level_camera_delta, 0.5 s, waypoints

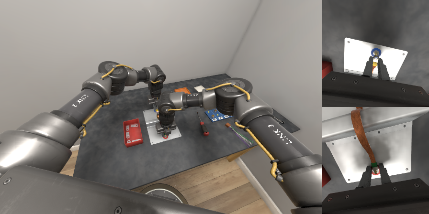R 28 616 331, 0 100 2, 95 0 30, 23. L -32 588 527, 1 100 -1, 96 0 28, 14. Base. Camera 630, 0 74 68, 100 0 0

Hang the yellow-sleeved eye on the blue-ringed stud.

R499502499500500500477 L500503501500500500486 B500500500
